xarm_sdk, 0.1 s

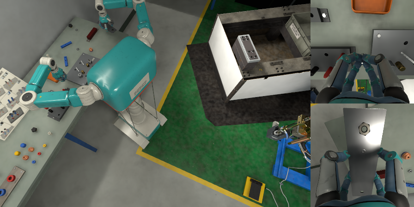R 497 -300 140, -1 0 -100, 72 70 -1, 53, tips 0 -35 123, 34 0 122, 0 32 122, -31 0 122. L 441 262 94, 0 -1 -100, 86 -51 0, 3, tips 0 9 122, 8 0 122, 0 -8 123, -8 0 122. Base. Camera -574 390 1298, 25 -31 -92, -79 -62 -1
right.set_servo_cartesian([497.1, -299.6, 139.9, -179.6, -0.5, 134.3])
right.set_gripper_position(358)
right.move_thumb(0.0, -34.6, 122.5)
right.move_index(33.6, 0.0, 122.1)
right.move_middle(0.0, 31.9, 122.5)
right.move_ring(-30.8, 0.0, 122.2)
left.set_servo_cartesian([440.7, 261.8, 94.3, 179.8, 0.3, 59.3])
left.set_gripper_position(22)
left.move_thumb(0.0, 8.7, 122.4)
left.move_index(8.4, 0.0, 122.3)
left.move_middle(0.0, -8.0, 122.6)
left.move_ring(-8.2, 0.0, 122.5)
base.move(0.0, 0.0, 0.0)

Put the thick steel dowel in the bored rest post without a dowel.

right.set_servo_cartesian([497.1, -299.6, 140.4, -179.6, -0.5, 134.3])
right.set_gripper_position(255)
right.move_thumb(0.0, -29.3, 121.5)
right.move_index(27.6, -3.0, 121.1)
right.move_middle(3.0, 29.6, 121.6)
right.move_ring(-29.5, -3.0, 122.1)
left.set_servo_cartesian([420.5, 204.3, 94.5, 179.9, 0.6, 59.3])
left.set_gripper_position(0)
left.move_thumb(0.0, 0.2, 117.6)
left.move_index(-3.4, 0.0, 115.5)
left.move_middle(0.0, 4.0, 115.8)
left.move_ring(4.5, 0.0, 115.5)
